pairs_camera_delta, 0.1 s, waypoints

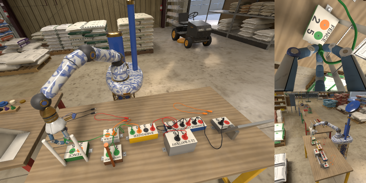R -386 264 659, 15 88 46, 16 44 -89, 9, tips 0 -12 145, 12 7 146, -10 4 145. Base. Camera 714, -6 -80 -60

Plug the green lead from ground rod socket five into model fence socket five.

position x=+6 y=+28 z=+19 rotation rx=+1.3 ry=+1.2 rz=+1.7 grip=-8 thumb thumb_x=+0 thumb_y=+8 thumb_z=-4 index index_x=-12 index_y=-8 index_z=-7 middle middle_x=+11 middle_y=-5 middle_z=-6 | base forward=+0 left=-1 turn_left=+0.0
